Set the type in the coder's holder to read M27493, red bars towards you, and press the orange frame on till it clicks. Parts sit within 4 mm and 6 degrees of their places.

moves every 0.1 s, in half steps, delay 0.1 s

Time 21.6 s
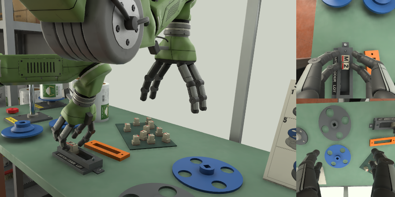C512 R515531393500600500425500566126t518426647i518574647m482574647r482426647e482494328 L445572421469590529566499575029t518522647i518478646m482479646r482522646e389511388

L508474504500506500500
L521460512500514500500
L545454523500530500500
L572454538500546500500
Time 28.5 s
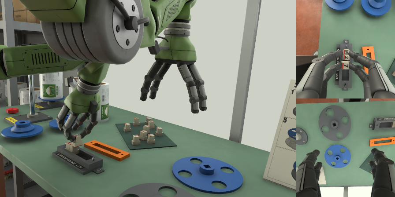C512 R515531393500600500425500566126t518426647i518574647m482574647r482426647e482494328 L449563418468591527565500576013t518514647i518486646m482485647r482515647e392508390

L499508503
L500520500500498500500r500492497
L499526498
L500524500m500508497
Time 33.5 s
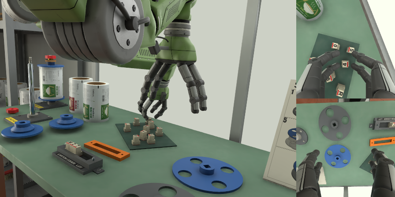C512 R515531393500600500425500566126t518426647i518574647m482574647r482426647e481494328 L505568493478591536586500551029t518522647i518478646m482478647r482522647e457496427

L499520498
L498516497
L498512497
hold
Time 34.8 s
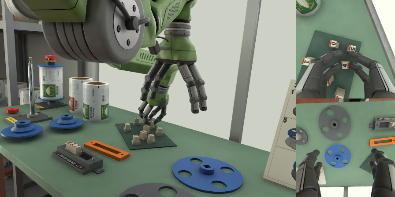C512 R515531393500600500425500566126t518426647i518574647m482574647r482426647e481494328 L505574493478591536586500551015t518515647i518484646m482484647r482517647e458496427

Lt500498499i500503499m500504498r500496498
Lt500495499i500507498m500509497r500491497
L497492499t500492497i500512496m500514495r500486495
L497484499i500510496m500514495
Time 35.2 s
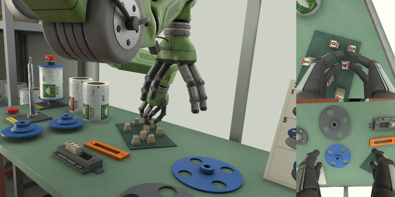C512 R515531393500600500425500566126t518426647i518574647m482574647r482426647e481494328 L505573493478591536586500551002t518510645i518491644m482486646r482515646e458496427

L499472498t500504501i500494502m500500501r500499500
L499464498t500506502
L495456493500494500500t500505502m500501500
L488452486500484500500r500498500
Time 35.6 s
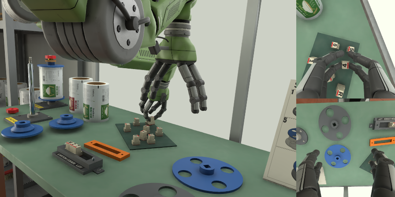C512 R515531393500600500425500566126t518426647i518574647m482574647r482426647e481494328 L505566493478591536585500553011t518513646i518487646m482484648r482516647e456496426

L479456473500468500500
L468464457498450501500m500503499r500497500
L459472444498432501500
L455480434499420503500r500496499
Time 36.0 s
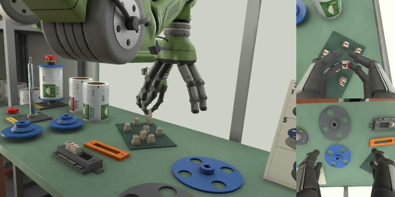C512 R515531393500600500425500566126t518426647i518574647m482574647r482426647e481494328 L500559486470591529568499573012t518514646i518486646m482484647r482516647e455495425

L450488428499416503500m500503498
L451490425498414501500m500504498
L452492426498412501500r500496498
L453492428498412501500
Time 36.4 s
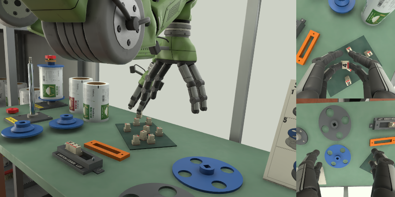C512 R515531393500600500425500566126t518426647i518574647m482574647r482426647e481494328 L490556470459591507515499599012t518514646i518486646m482485647r482516647e453496423

L453496428497414502500r500495498
L453498425497414502500m500505498
L456500426497412502500
L456500426497412502500
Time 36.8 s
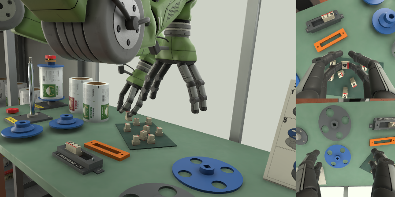C512 R515531393500600500425500566126t518426647i518574647m482574647r482426647e481494328 L480556453465591478447500585012t518514646i518486646m482485646r482515647e441495419

L457502427497412502500
L458506429498414501500m500505499
L458508429498414501500r500494498
L460510431497414502500m500506499
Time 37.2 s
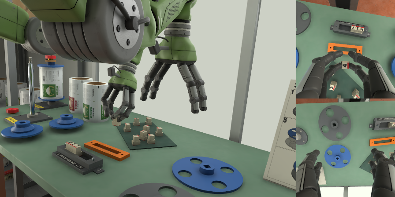C512 R515531393500600500425500566126t518426647i518574647m482574647r482426647e481494328 L473556439482591463410501544012t518514646i518486646m482485647r482515647e430497412

L460512431497414502500
L461514432498416501500
L462512434498416501500
L463512436498414501500m500507498r500493498
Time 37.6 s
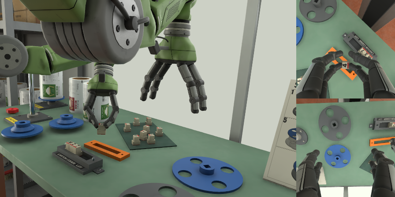C512 R515531393500600500425500566126t518426647i518574647m482574647r482426647e482494328 L466559425507591458401500484012t518514646i518486646m482485647r482515647e412510397

L464512440500420500500
L468512447500428500500
L475512457497442499500m500507497
L482512471497462499500
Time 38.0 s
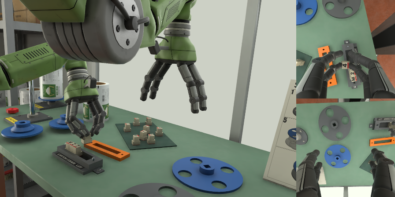C512 R515531393500600500425500566126t518426647i518574647m482574647r482426647e482494328 L459562413528591468425500434012t518514646i518486646m482485647r482515647e394520377

L489510484498478501500r500493497
Lr500492497e484462484
Lm500507497
Le495466496
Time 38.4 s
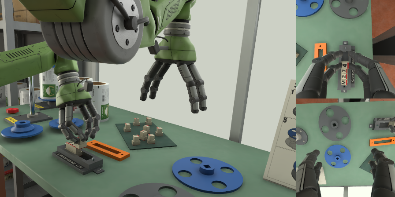C512 R515531392500600500425500566126t518426647i518574647m482574647r482426647e482494328 L457563410532590472435500424012t518514646i518486646m482485647r482515647e388519370

hold
Lm500508497
Lr500492497
L497502502500502500500
L493506505
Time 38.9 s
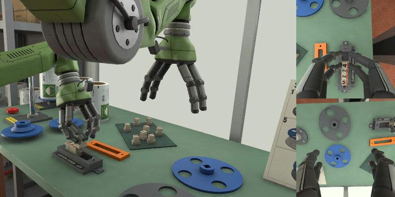C512 R515531392500600500425500566126t518426647i518574647m482574647r482426647e482494328 L457564411532590472435499424012t518514646i518486646m482485647r482515647e388519370

L495518503500502500500
L497528499
L499526498m500509497r500491497
L499520498
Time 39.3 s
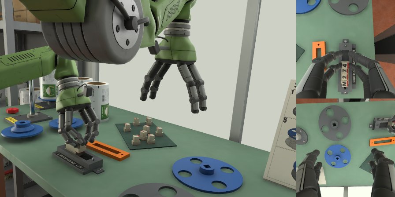C512 R515531393500600500425500566126t518426647i518574647m482574647r482426647e482494328 L457568411532590471434499425012t518514646i518486646m482485647r482515647e389519370

L500514500
L498514501
L497512499
L497508499
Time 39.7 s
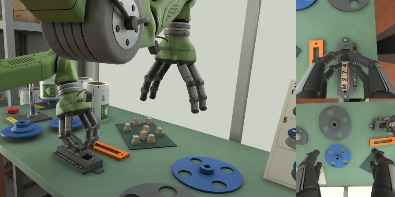C512 R515531393500600500425500566126t518426647i518574647m482574647r482426647e482494328 L457571411532590471434499425012t518514646i518486646m482485647r482515647e389519370

L498506501
L500506500m500510497
hold
hold
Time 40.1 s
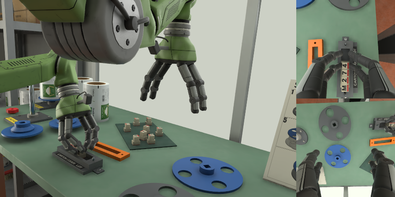C512 R515531392500600500425500566126t518426647i518574647m482574647r482426647e482494328 L457572411532590471434499425012t518514646i518486646m482485647r482515647e389520369

Lt500504500i500497500m500506497r500494497
Lt500509500i500492500m500500498r500500497
Lm500499498r500502497
Lm500498499r500503499
Lm500497500r500503500
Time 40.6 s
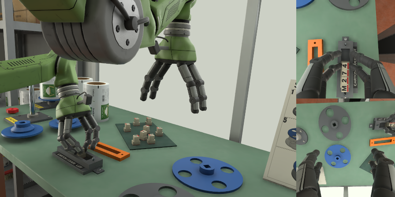C512 R515531393500600500425500566126t518426647i518574647m482574647r482426647e482494328 L457573411532590471434499425026t518521646i518480646m482484645r482516645e388520369

Lm500496500r500504501
Lm500495501r500504502
L499498498r500504502
L499494498m500497501
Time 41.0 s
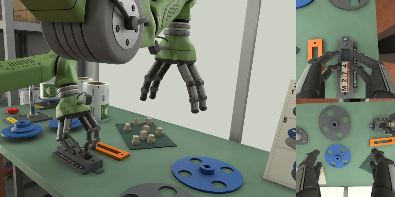C512 R515531393500600500425500566126t518426647i518574647m482574647r482426647e482494328 L457573411532590471434499425029t518523646i518478646m482480645r482520645e388520369

L500490500m500498501
L501482502502502499500
L505470507502510499500
L509462513500524500500
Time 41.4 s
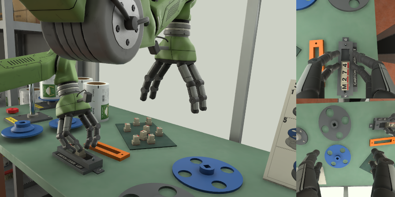C512 R515531393500600500425500566126t518426647i518574647m482574647r482426647e482494328 L457570411532590472434500425029t518523646i518478646m482477646r482522647e389519369

L518460526498542501500
L528464537498558501500
L532476543500566500500
L533486545500568500500
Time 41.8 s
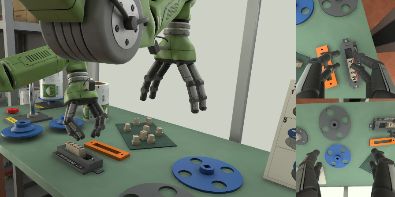C512 R515531392500600500425500566126t518426647i518574647m482574647r482426647e482494328 L460563416523590464415500447029t518523646i518478646m482477646r482522647e398521381

L533492545500570500500
L532492546501574497500
L533492548501578497500
L534492552502580499500
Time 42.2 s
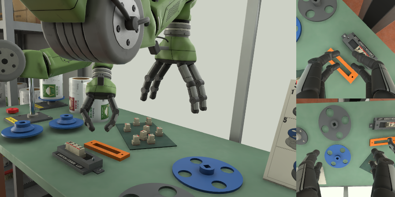C512 R515531393500600500425500566126t518426647i518574647m482574647r482426647e482494328 L467561426502590457400500495029t518523646i518478646m482477646r482522647e412511398

L537496557502582499500
L537500557502584499500
L537502557502584499500
L537506557502584499500
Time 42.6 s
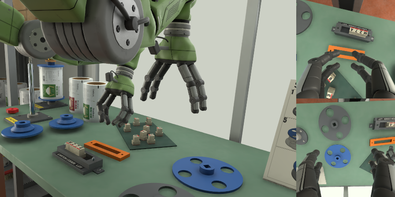C512 R515531393500600500425500566126t518426647i518574647m482574647r482426647e482494328 L475560440475590465420501559029t518523646i518478646m482477646r482522647e434496414

L538506559502584499500
L538508559502584499500
L539512560502584499500e557472519
L541514559502584499500e548480513
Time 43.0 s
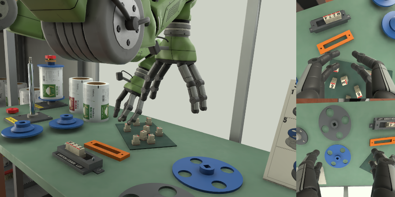C512 R515531393500600500425500566126t518426647i518574647m482574647r482426647e481494328 L483561454459590486469501595029t518523646i518478646m482477646r482522647e448490420

Re501498502 L542514561503584498500e536500507
L542516561501584497500
L541516559501580497500
L538516552501574497500
